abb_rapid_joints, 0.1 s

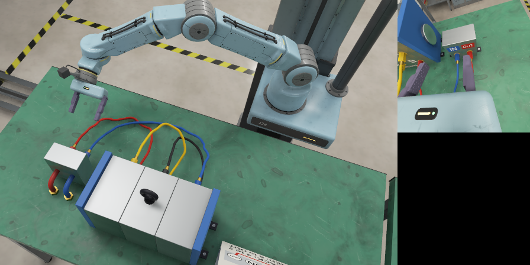R joints 67 56 3 61 -88 -69 -87, 501 -606 186, 90 2 -43, 1 -100 -1, 72. Torso joints 522. Base. Camera 965 -96 1069, -51 -13 -85, -34 94 6
MoveAbsJ [67.5,56.1,2.6,60.6,-88.0,-69.0,-87.2], vmax, fine, tool0;
g_MoveTo 72.0;
Set_torso [522.2];
Set_base [0.0,0.0,0.0];

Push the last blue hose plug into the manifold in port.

Stop;
